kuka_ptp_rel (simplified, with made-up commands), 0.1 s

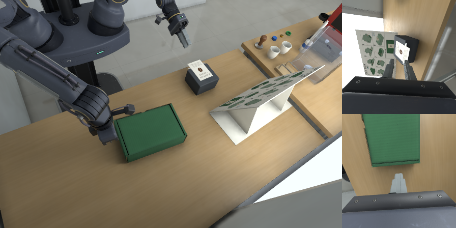R joints 1 60 27 65 -39 66 -50, 602 -62 132, 2 13 -99, 99 -13 0, 0. L joints 78 20 9 140 -64 -53 -96, 332 428 147, 88 9 -47, -47 0 -88, 26. Torso joints 508. Base. Camera 912 -126 817, -37 37 -85, 51 85 15

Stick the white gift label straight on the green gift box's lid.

R: PTP_REL {A1 -0.05, A2 0.00, A3 0.00, A4 -0.05, A5 0.00, A6 0.06, A7 0.02}
R: GRIP(0.1)
L: PTP_REL {A1 0.60, A2 3.34, A3 -0.23, A4 -0.52, A5 0.42, A6 -3.22, A7 -2.69}
